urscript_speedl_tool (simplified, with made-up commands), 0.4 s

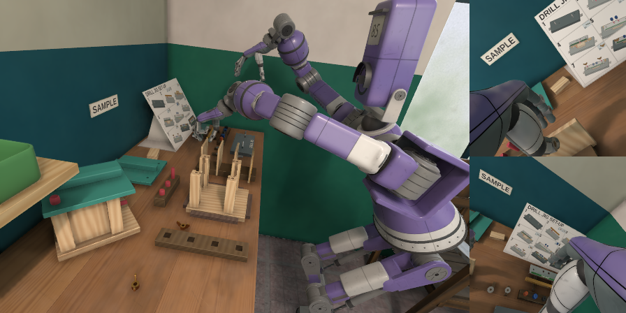R 78 151 1056, 0 100 0, -93 0 38, 96, tips 15 -12 123, 21 106 124, 4 106 125, -13 107 122. L -74 375 879, -5 100 1, 99 6 -13, 22, tips 15 -28 124, 24 -65 125, 6 -65 125, -10 -40 66. Base. Camera 516, 5 45 89, 99 -11 0

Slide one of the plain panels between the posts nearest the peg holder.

right: speedl(in_tool([0.000, 0.000, 0.000, 0.00, 0.00, 0.00]), a=5)
right: rq_move(0)
right: set_thumb([0.000, 0.000, 0.000])
right: set_index([0.000, 0.000, 0.000])
right: set_middle([0.000, 0.000, 0.000])
right: set_ring([0.000, 0.000, 0.000])
left: speedl(in_tool([0.000, 0.004, 0.072, 0.02, 0.01, 0.00]), a=5)
left: rq_move(222)
left: set_thumb([0.000, -0.012, -0.002])
left: set_index([0.001, 0.012, 0.000])
left: set_middle([0.000, 0.013, 0.000])
left: set_ring([0.000, 0.000, 0.000])
set_base([0.000, 0.000, 0.000])
